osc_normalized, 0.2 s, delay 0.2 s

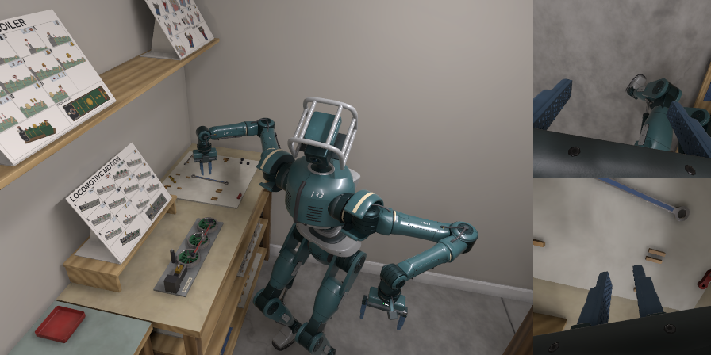R 120 -613 118, 0 0 -100, -87 49 0, 26. L 189 420 33, 0 0 -100, 42 -91 0, 110. Base. Camera 1050 703 1107, -61 -59 -54, -71 71 2

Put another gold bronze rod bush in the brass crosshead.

[-0.284, -0.222, -0.001, 0.012, -0.003, -0.161, 0.53, 0.000, 0.000, 0.000, 0.000, 0.000, 0.000, -1.00, 0.000, 0.000, 0.000]
